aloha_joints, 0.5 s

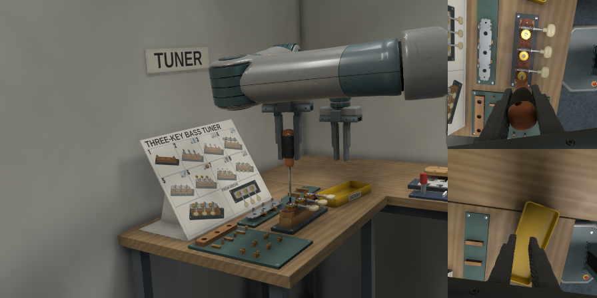R joints 76 73 -84 122 -97 86 -33, 472 -411 127, -1 0 -100, -99 15 1, 22. L joints 86 9 -83 102 88 -97 8, 522 -60 204, 0 1 -100, -99 -10 0, 33. Torso joints 793. Base. Camera 67 1153 475, 47 -86 -19, -88 -46 -6
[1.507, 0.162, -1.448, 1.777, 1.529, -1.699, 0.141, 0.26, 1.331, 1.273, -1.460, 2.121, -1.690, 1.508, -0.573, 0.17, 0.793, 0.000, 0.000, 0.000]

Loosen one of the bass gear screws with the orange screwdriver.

[1.531, 0.171, -1.463, 1.788, 1.544, -1.677, -1.156, 0.18, 1.338, 1.275, -1.455, 2.123, -1.682, 1.517, -0.573, 0.17, 0.788, 0.000, 0.000, 0.000]
